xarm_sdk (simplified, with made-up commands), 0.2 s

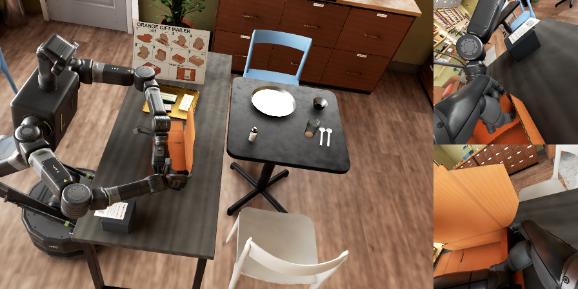R 628 -88 49, -15 86 -50, 95 -1 -30, 58, tips 22 -3 125, 15 97 125, 6 43 69, -10 41 64, -21 39 58. L 537 -123 57, 7 -6 -100, -14 99 -7, 23, tips 14 -19 125, 15 -72 126, 6 -43 73, -10 -40 66, -21 -39 59. Base. Camera 738 -1106 1385, 2 67 -74, 99 11 13
right.set_servo_cartesian([628.4, -88.4, 48.6, -148.8, -54.5, 63.0])
right.set_gripper_position(514)
right.move_thumb(22.1, -3.3, 124.6)
right.move_index(15.5, 96.6, 125.3)
right.move_middle(6.1, 43.1, 69.2)
right.move_ring(-10.1, 40.7, 64.0)
right.move_little(-21.1, 39.3, 57.8)
left.set_servo_cartesian([537.0, -122.5, 57.3, -176.2, 3.4, -171.7])
left.set_gripper_position(206)
left.move_thumb(14.4, -19.5, 124.8)
left.move_index(15.0, -72.4, 125.5)
left.move_middle(5.6, -43.2, 73.5)
left.move_ring(-9.9, -40.5, 65.6)
left.move_little(-20.9, -38.9, 59.2)
base.move(0.0, 0.0, 0.0)

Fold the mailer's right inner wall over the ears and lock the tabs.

right.set_servo_cartesian([626.2, -88.2, 40.8, -149.0, -54.9, 63.5])
right.set_gripper_position(502)
right.move_thumb(15.1, -1.8, 124.6)
right.move_index(14.9, 95.3, 125.5)
right.move_middle(6.1, 43.2, 73.0)
right.move_ring(-10.1, 40.9, 64.2)
right.move_little(-21.2, 39.3, 58.6)
left.set_servo_cartesian([537.8, -122.0, 53.9, -176.4, 3.1, -171.9])
left.set_gripper_position(170)
left.move_thumb(14.4, -22.5, 123.8)
left.move_index(15.0, -69.4, 125.5)
left.move_middle(5.7, -43.3, 75.9)
left.move_ring(-9.9, -40.6, 64.9)
left.move_little(-20.7, -38.9, 59.3)
base.move(0.0, 0.1, 0.0)
